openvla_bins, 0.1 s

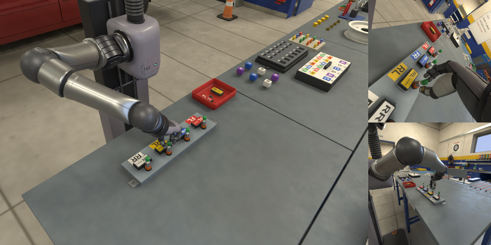R -50 65 815, -5 74 67, 71 -45 54, 20, tips 11 23 105, 21 56 105, 5 56 106, -8 35 51. Base. Camera 1524, 4 -74 -68

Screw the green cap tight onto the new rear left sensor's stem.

128 128 128 129 105 107 70 128 128 128 128 128 128 128 128 128 128 128 129 128 128 128
